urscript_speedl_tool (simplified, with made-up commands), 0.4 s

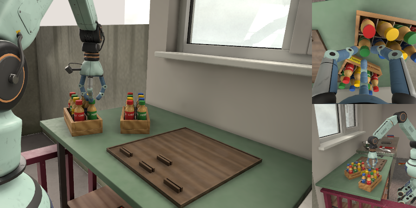R -248 234 930, 0 100 0, -12 0 99, 34, tips 0 -25 147, 22 13 146, -22 12 146. Base. Camera 382, 1 26 97, 100 -6 0

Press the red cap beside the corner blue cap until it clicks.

speedl(in_tool([0.000, 0.000, -0.018, 0.00, 0.00, 0.00]), a=5)
rq_move(193)
set_thumb([0.000, 0.000, 0.000])
set_index([0.000, 0.000, 0.000])
set_middle([0.000, 0.000, 0.000])
set_base([0.000, 0.000, 0.000])
